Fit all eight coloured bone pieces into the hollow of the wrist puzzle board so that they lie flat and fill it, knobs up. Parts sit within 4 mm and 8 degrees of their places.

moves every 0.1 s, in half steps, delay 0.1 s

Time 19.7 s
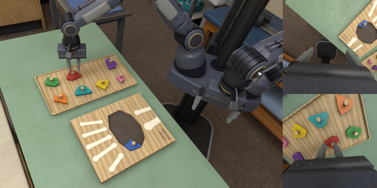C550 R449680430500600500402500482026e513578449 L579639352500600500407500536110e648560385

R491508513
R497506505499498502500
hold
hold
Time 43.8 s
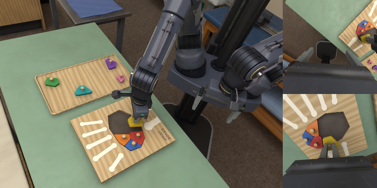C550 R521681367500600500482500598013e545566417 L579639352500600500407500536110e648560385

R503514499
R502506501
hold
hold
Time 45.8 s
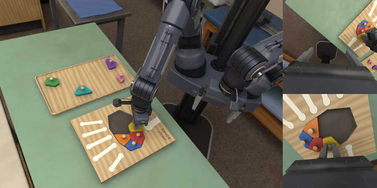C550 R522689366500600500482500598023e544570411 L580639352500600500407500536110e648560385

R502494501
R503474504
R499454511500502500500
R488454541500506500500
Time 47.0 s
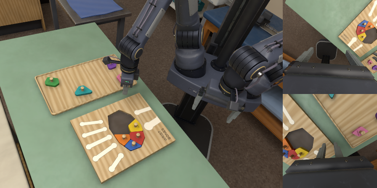C550 R508679406500600500505500600026e542558441 L579639352500600500407500536110e647560385

R461498622500520500500
R461498619502520501500
R462498615502518501500
R465500606502516501500
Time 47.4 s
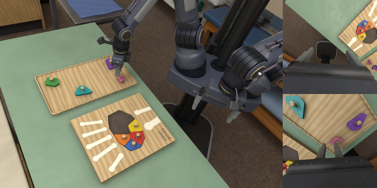C550 R499679432500600500520500598026e541557453 L579639352500600500407500536110e647560385

R470500597502516501500
R475504577500512500500
R482506558500510500500
R489508539
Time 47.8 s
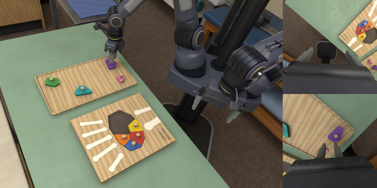C550 R492679453500600500530500595026e539558456 L579639352500600500407500536110e647560385

R495508524502504501500
R498508513
R500504504
hold
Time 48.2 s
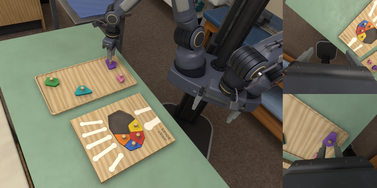C550 R489681459500600500534500594026e536560455 L579639352500600500407500536110e647560385

hold
R503512499
R503524499
R503530499
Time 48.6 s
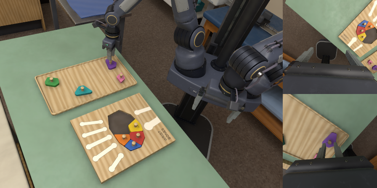C550 R489683459500600500534500594026e535560454 L580639352500600500407500536110e647560385

R503530499
R504524502
R504514502
R502506501
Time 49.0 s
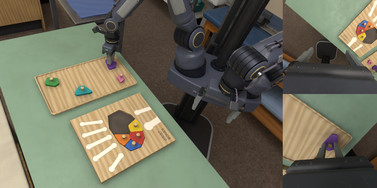C550 R489689458500600501534499594026e530564451 L579639352500600500407500536110e647560385

hold
R502498501
R504498502500500500474
hold
R502498501
hold
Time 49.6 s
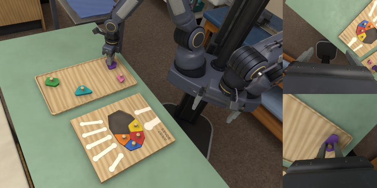C550 R489690459500600500534499594026e529564451 L579639352500600500407500536110e647560385

hold
hold
hold
hold
R503474499
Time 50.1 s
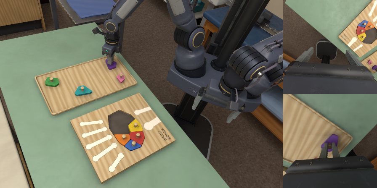C550 R489690458500600501534499594013e529564451 L579639352500600500407500536110e647560385

R504448491499496502500
R509438464499486502500
R515440434500474500500
R520460403501462498500
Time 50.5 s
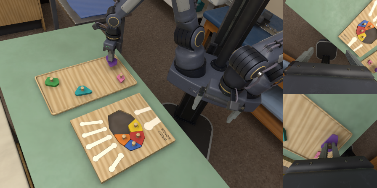C550 R490680453499600500527500596013e537559454 L580639352500600500407500536110e647560385

R524482380501454498500
R526494372500450500500
R527496370497450501500
R529498371498450499500
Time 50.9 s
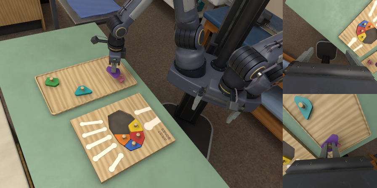C550 R495676427500600501492499600013e540558452 L579639352500600500407500536110e647560385

R527498370498450499500
R527498370498450499500
R528498373498450499500
R526498372498450499500
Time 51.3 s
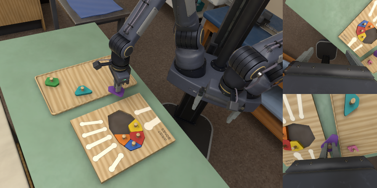C550 R501676398500600501456500590013e538560439 L579639352500600500407500536110e647560385

R525500374499452502500
R524502385499456502500
R522506402498462499500
R517518426498470499500
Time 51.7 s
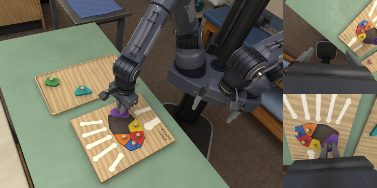C550 R506677372500600501427500568013e537566424 L579639352500600500407500536110e647560385

R511528447499478502500
R507526468499488502500
R504520488498496499500
R503514499498498499500
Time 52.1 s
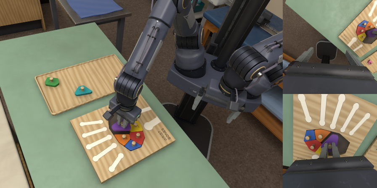C550 R508682361500600501418500558013e536573415 L579639352500600500407500536110e648560385

R502506501
hold
hold
hold
R502502501
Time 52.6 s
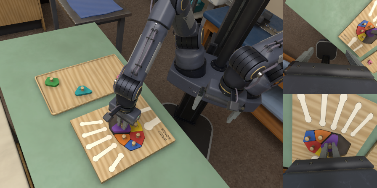C550 R508684361500600500418500557013e535574414 L579639352500600500407500536110e648560385

R501506498
R501508498
R502508501
R501508503
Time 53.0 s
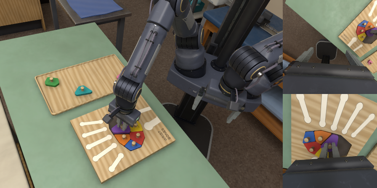C550 R508686361500600500418500557013e535575413 L579639352500600500407500536110e648560385

R501508503
R503508499
R504506497
R503504499
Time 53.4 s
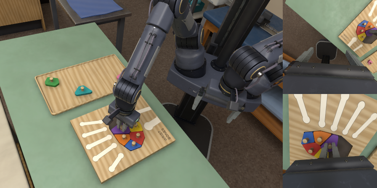C550 R508688360500600500418500557013e534576412 L579639352500600500407500536110e648560385

R502502501
hold
hold
R502500501500500500513
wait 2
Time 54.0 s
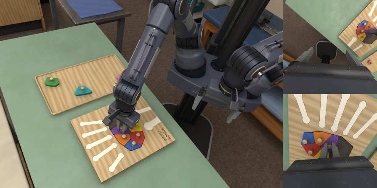C550 R508689360500600500418500557013e534576411 L580639352500600500407500536110e648560385

hold
hold
hold
R504492502
R503472504
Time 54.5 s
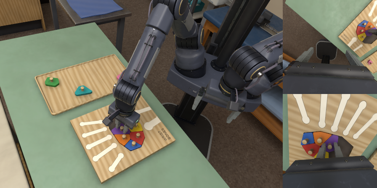C550 R508689360500600500418500557026e534576411 L579639352500600500407500536110e648560385

R501452512500502500500
R499452547500510500500
R498466584500516500500
R497478613500522500500
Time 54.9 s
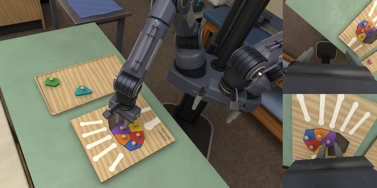C550 R508681365501600500420500560026e536571417 L579639352500600500407500536110e648560385

R496490628502526501500
R495498631502526501500
R496498632500526500500
R495498634500526500500
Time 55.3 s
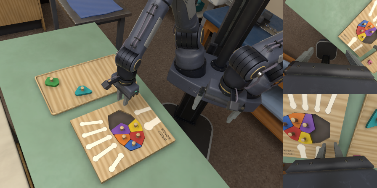C550 R506679391500600500432500573026e538562434 L579639352500600500407500536110e648560385

R495498630502524501500
R496498619502524501500
R497500604500522500500
R497504586501516498500
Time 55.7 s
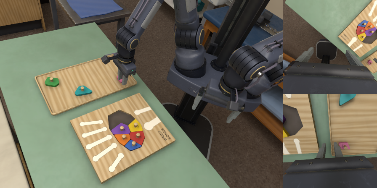C550 R505679419500600500447500585026e541558451 L579639352500600500407500536110e647560385

R499506569503512499500
R500508545502510501500
R501508525
R503508513500502500500
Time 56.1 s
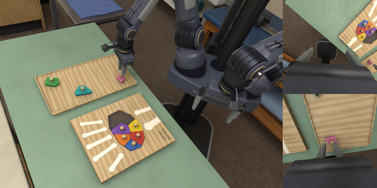C550 R504680434500600500456500590026e542557456 L579639352500600500407500536110e647560385

R502506505
hold
R502498501
hold
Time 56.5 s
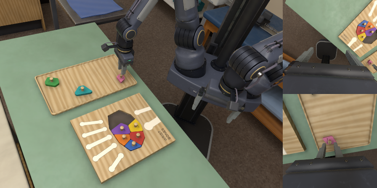C550 R504682436500600500457500590026e541557456 L579639352500600500407500536110e647560385

hold
R502510501
R502524501
R502530501
R502530501
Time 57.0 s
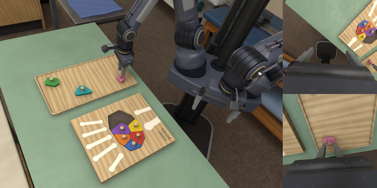C550 R504684436500600500457500590026e539558454 L579639352500600500407500536110e647560385

R504524502
R504514500
R502506501
hold
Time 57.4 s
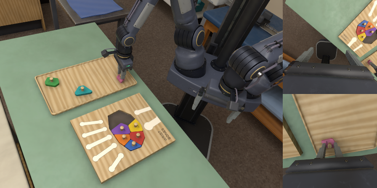C550 R504690436500600500457500590026e535561449 L579639352500600500407500536110e647560385

hold
R502496501500500500474
hold
hold
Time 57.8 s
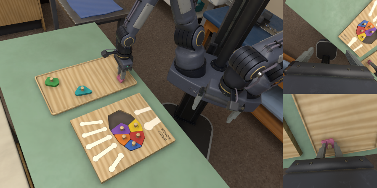C550 R504690436500600500457500590026e535561449 L579639352500600500407500536110e647560385

hold
hold
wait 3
R503476499
R504452493500494500500
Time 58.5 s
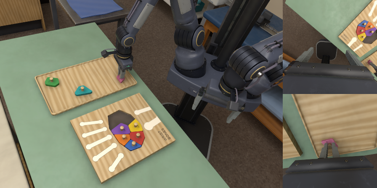C550 R504690436500600500457500590013e535561449 L579639352500600500407500536110e647560385

R504440473500476500500
R503442450500454500500
R503460432500438500500
R501478422500428500500
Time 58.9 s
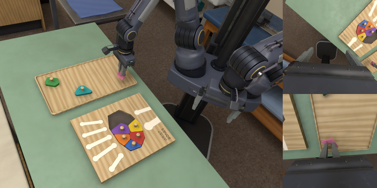C550 R504679430500600500441500581013e542557456 L580639352500600500407500536110e647560385

R503492419500426500500
R505498420500426500500
R505498418500424500500
R505498420498426499500
